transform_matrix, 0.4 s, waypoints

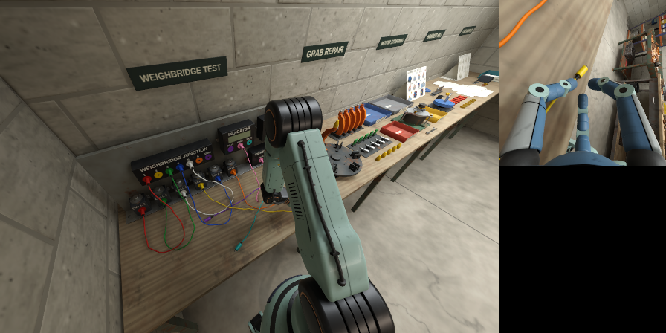R 274 -309 898, -27 -77 -58, -92 2 40, 21, tips 0 -19 146, 16 9 146, -16 9 147. Base. Camera 40 166 1567, 62 -38 -69, -52 -85 0
matrix: 0.290 -0.918 -0.269 0.274 -0.637 0.025 -0.770 -0.309 0.714 0.395 -0.578 0.898; gripper: 0.021; thumb: 0.000 -0.019 0.146; index: 0.016 0.009 0.146; middle: -0.016 0.009 0.147
base: 0.000 0.000 0.000

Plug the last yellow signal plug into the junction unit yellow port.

matrix: 0.274 -0.916 -0.295 0.267 -0.646 0.052 -0.762 -0.340 0.713 0.399 -0.577 0.870; index: 0.015 0.009 0.147
